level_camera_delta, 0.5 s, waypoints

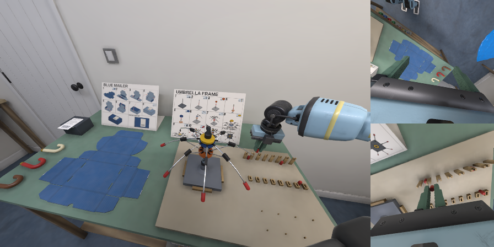R 346 439 405, 2 100 4, 97 -1 -25, 12. L -513 66 79, 0 100 0, -98 0 -21, 110. Base. Head -12 36. Camera 1359, 0 59 81, 100 0 0

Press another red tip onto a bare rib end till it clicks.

R490518501495490502498 L500500500500500501500 B500500500
